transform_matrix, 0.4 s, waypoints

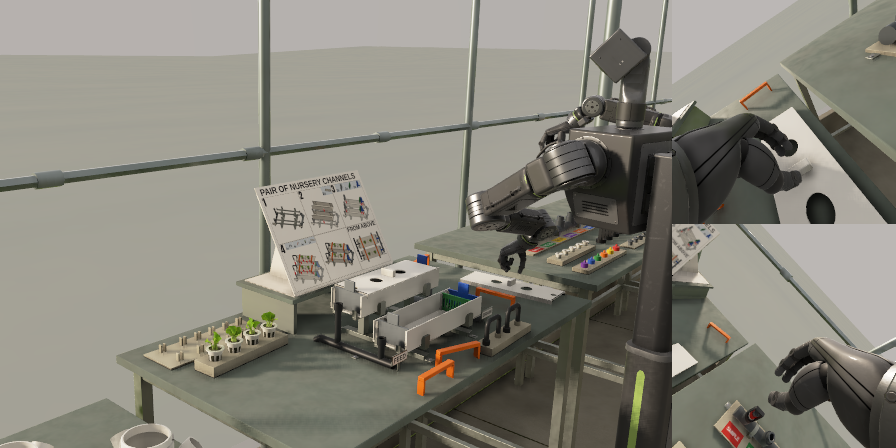R 522 -380 1223, 13 5 -99, 93 34 14, 20, tips 12 23 105, 20 56 105, 5 56 105, -8 34 55, -18 33 49. L 455 -142 886, 4 -21 -98, -98 -22 0, 27, tips 13 -19 105, 20 -59 105, 6 -59 105, -8 -34 56, -18 -33 50. Base. Camera -839 1624 1545, 75 -61 -24, -63 -78 2
right matrix: -0.343 0.930 0.130 0.522 0.939 0.339 0.052 -0.380 0.004 0.140 -0.990 1.223; gripper: 0.020; thumb: 0.012 0.023 0.105; index: 0.020 0.056 0.105; middle: 0.005 0.056 0.105; ring: -0.008 0.034 0.055; little: -0.018 0.033 0.049
left matrix: 0.211 -0.977 0.042 0.455 -0.954 -0.215 -0.207 -0.142 0.211 0.003 -0.977 0.886; gripper: 0.027; thumb: 0.013 -0.019 0.105; index: 0.020 -0.059 0.105; middle: 0.006 -0.059 0.105; ring: -0.008 -0.034 0.056; little: -0.018 -0.033 0.050
base: 0.000 0.000 0.000

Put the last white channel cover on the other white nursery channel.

right matrix: -0.342 0.931 0.130 0.522 0.940 0.339 0.051 -0.380 0.004 0.139 -0.990 1.222; gripper: 0.019; thumb: 0.012 0.024 0.105; middle: 0.006 0.056 0.105; ring: -0.009 0.034 0.055; little: -0.018 0.033 0.050
left matrix: 0.219 -0.975 0.046 0.458 -0.953 -0.224 -0.204 -0.141 0.209 0.001 -0.978 0.846; middle: 0.006 -0.058 0.106; little: -0.017 -0.033 0.049
